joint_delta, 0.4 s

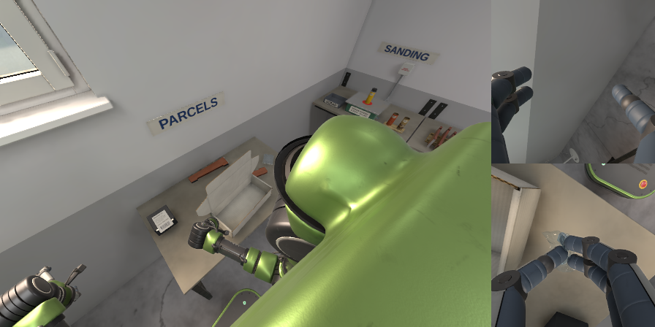R joints -16 -12 101 -40 -82 -100, 399 -206 932, -2 -2 -100, -47 88 -1, 0, tips 0 -14 144, 12 0 145, -12 0 145. L joints 1 7 111 -2 -107 8, 613 253 1141, 76 14 -63, -62 -12 -78, 87, tips 0 52 146, 12 -52 147, -12 -52 147. Torso joints 834. Base. Head -50 48. Camera 83 -60 1838, 42 -51 -75, -77 -64 0

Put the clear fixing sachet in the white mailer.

R697519526508488455501t500521490i500485492m500485492 L500500500500500500501t500500500i500500500m500500500
